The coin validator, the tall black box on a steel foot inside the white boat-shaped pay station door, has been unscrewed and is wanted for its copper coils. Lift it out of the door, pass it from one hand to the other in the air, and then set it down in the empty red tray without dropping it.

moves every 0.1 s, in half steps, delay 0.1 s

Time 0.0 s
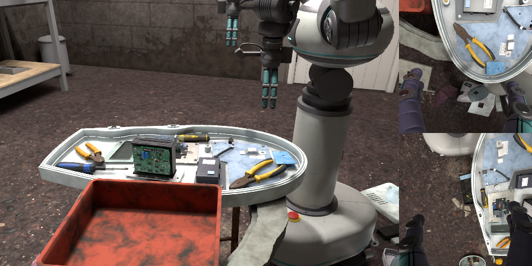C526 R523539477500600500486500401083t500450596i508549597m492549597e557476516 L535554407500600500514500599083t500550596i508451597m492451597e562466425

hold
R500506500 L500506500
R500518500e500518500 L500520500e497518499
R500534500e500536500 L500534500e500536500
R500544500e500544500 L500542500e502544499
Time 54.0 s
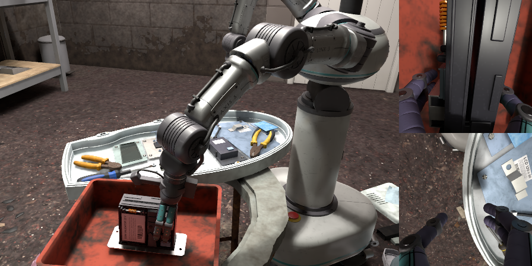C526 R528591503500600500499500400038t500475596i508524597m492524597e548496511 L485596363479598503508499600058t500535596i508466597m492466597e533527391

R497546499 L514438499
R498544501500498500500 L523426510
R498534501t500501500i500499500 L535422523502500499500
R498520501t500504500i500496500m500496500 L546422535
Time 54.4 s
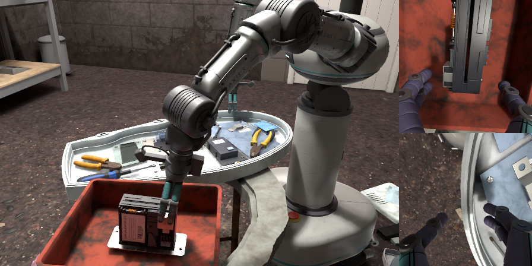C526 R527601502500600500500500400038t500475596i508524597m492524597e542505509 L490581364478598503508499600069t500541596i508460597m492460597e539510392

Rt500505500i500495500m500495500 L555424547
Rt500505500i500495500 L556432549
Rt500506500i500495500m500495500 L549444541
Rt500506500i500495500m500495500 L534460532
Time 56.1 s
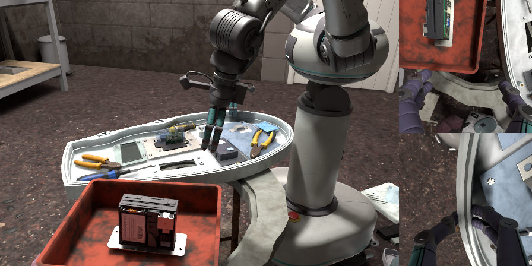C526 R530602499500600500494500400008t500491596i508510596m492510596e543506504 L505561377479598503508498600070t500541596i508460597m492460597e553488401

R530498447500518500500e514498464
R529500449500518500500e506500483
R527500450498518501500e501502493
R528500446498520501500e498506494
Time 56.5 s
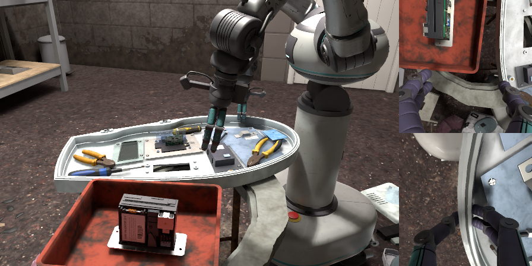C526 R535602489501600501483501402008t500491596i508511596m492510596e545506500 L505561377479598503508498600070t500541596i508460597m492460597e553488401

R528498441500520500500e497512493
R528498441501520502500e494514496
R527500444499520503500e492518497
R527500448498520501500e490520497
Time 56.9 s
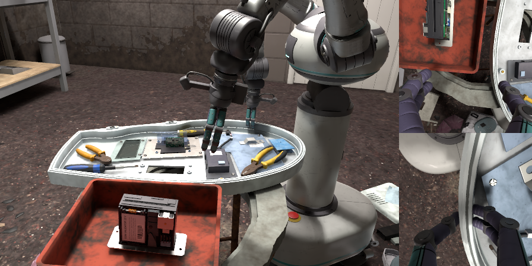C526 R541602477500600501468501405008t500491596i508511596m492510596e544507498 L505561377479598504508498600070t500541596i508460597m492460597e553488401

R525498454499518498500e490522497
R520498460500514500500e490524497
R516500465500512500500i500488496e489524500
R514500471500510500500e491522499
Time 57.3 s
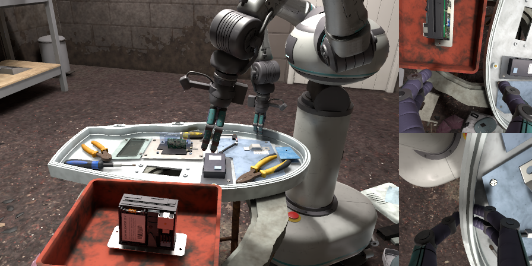C526 R546602468500600500457500410008t500492596i508512596m492511596e542512498 L505561377479598503508498600070t500541596i508460597m492460597e553488401

R512500476500508500500e493518499
R507500486
hold
hold
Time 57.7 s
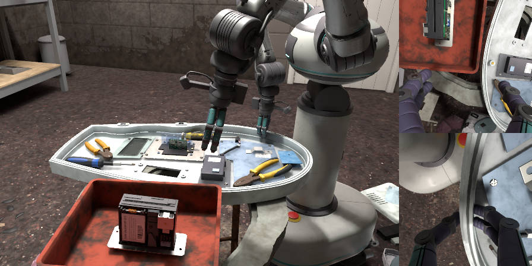C526 R548602464500600500452500412008t500492596i508512597m492511596e540516498 L505561377479598503508498600070t500541596i508460597m492460597e553488401

Rt500515492i500489496m500491497
Rt500507497i500495499m500496499
Rt500499500i500499500m500499500
Ri500501500m500501500
Rt500499500
Ri500501500m500501500
Rt500498500i500502500m500502500
Rt500493500i500505500m500506500
Rt500491500i500507500m500507500
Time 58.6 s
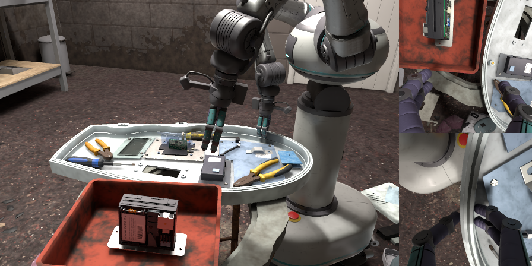C526 R548602464500600500452500412014t500489596i508515597m492514597e540516497 L505561377479598504508498600070t500541596i508460597m492460597e553488401

Ri500505500
Ri500502500m500502500
Rt500498500
R500498500
R500488500t500496500i500503500m500503500e496498512
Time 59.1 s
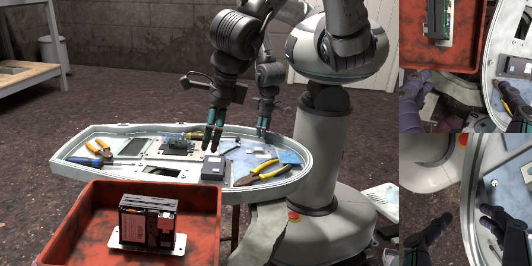C526 R548602464500600500452500412028t500481596i508520597m492520597e540516497 L505561377479598504508498600070t500541596i508460597m492460597e553488401

R500474500t500493500i500506500m500507500e493498525
R499456503t500490500i500510500m500510500e490492539
R496438506t500488500i500511500m500512500e493484546
R483430522t500490500i500510500m500510500e498470559
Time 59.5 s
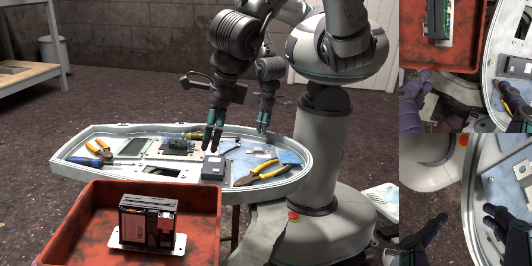C526 R548597464500600500452500412039t500474596i508525597m492525597e539515503 L505561377479598504508498600070t500541596i508460597m492460597e553488401

R466432544t500493500m500507500e506458573
R455438561e513458581
R450444569
R452452564
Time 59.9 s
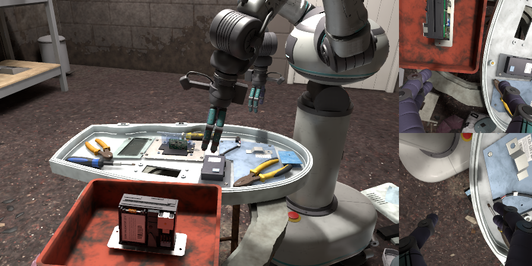C526 R541582473500600500452500412059t500465596i508534597m492535597e540507518 L505561377479598504508498600070t500541596i508460597m492460597e553488401

R460460555
R469470540
R479480528
R489490515
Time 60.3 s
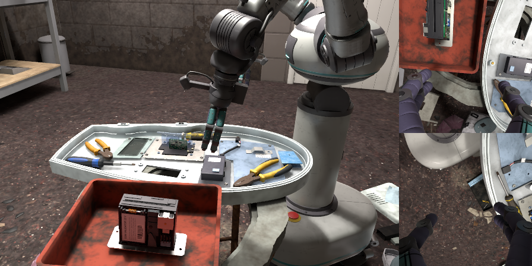C526 R532573485500600500452500412060t500464596i508535597m492535597e544504532 L505561377479598504508498600070t500541596i508460597m492460597e553488401

hold
hold
hold
hold
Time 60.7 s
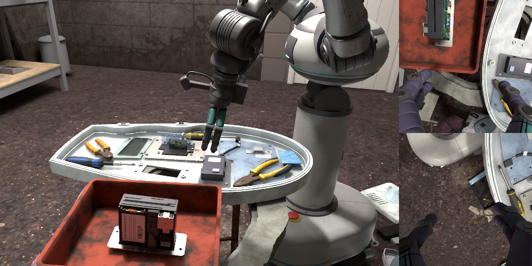C526 R531572487500600500452500412060t500464596i508535597m492535597e544504534 L505561377479598504508498600070t500541596i508460597m492460597e553488401

hold
hold
hold
hold
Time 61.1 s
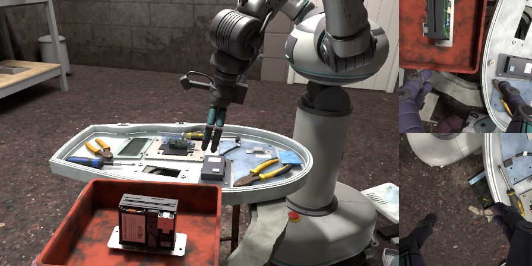C526 R531572486500600500452500412060t500464596i508535597m492535597e544504534 L505561377479598504508498600070t500541596i508460597m492460597e553488401

hold
hold
hold
hold
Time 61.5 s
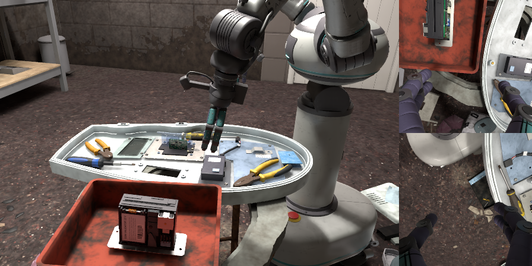C526 R531572486500600500452500412060t500464596i508535597m492535597e544504534 L505561377479598504508498600070t500541596i508460597m492460597e553488401

done
